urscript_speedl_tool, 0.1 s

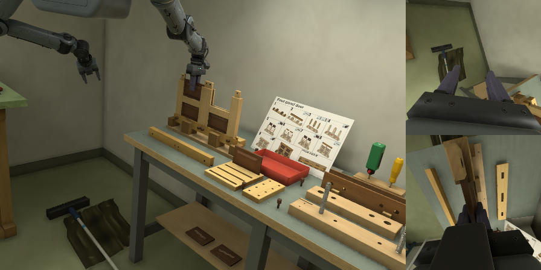R 1 391 1753, 0 100 -1, 71 1 71, 17. L -531 414 1795, 6 79 61, 91 -30 29, 58. Base. Camera 1452, 4 34 94, 99 -12 0

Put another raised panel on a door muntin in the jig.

speedl(in_tool([0.000, 0.004, -0.014, 0.00, 0.00, 0.00]), a=5) # right
rq_move(170) # right
speedl(in_tool([0.000, 0.000, 0.000, 0.00, 0.00, 0.00]), a=5) # left
rq_move(99) # left
set_base([0.000, 0.000, 0.00])
